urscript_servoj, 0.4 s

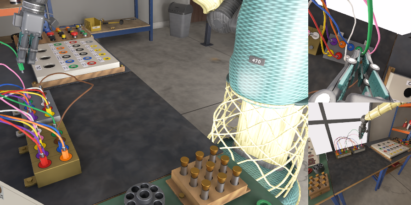R joints 150 34 6 91 -48 -45 31, 830 -504 209, 33 -10 -94, -31 -95 0, 8. Torso joints 474. Base. Camera 1173 352 531, -64 -57 -51, -67 75 0
servoj([2.6230, 0.5894, 0.1032, 1.5951, -0.8404, -0.7818, 0.5433])
rq_move(236)
set_torso([0.474])
set_base([0.000, 0.000, 0.0000])

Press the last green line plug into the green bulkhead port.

servoj([2.5435, 0.5542, 0.0462, 1.6488, -0.9017, -0.5988, 0.6569])
rq_move(255)
set_base([0.000, 0.000, 0.0003])
